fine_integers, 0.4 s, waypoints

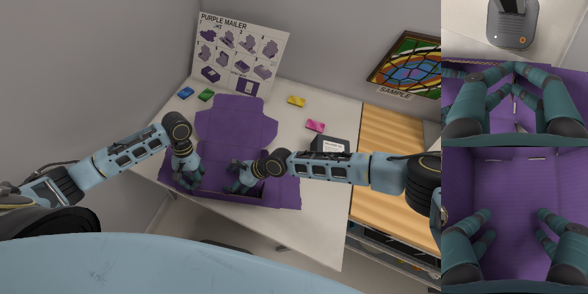R 382 38 848, -5 57 -82, 100 7 0, 62, tips 19 -39 131, 19 39 131, -19 40 131, -19 -38 132. L 320 164 899, -32 -17 -93, -13 98 -14, 0, tips 18 6 131, 19 -6 130, -19 -10 130, -19 2 128. Base. Head 13 59. Camera 115 16 1516, 50 12 -86, 23 -97 0
38166,3844,84806,-17939,-19305,-5623,6164,1867,-3914,13119,1857,3870,13107,-1857,4001,13125,-1857,-3846,13155,32037,16450,89900,1541,-27893,2225,0,1821,629,13060,1857,-623,13031,-1857,-992,12969,-1857,182,12804,0,0,0,2352,10267

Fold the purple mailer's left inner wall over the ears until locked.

39331,-1018,90806,-18096,-16643,-5629,1329,1867,-1552,12612,1857,369,12154,-1857,365,12140,-1857,-359,12133,32485,16542,88947,1559,-27851,2268,0,1820,331,12933,1857,-204,12889,-1857,-720,12907,-1857,322,12900,59,10,1,2351,10264
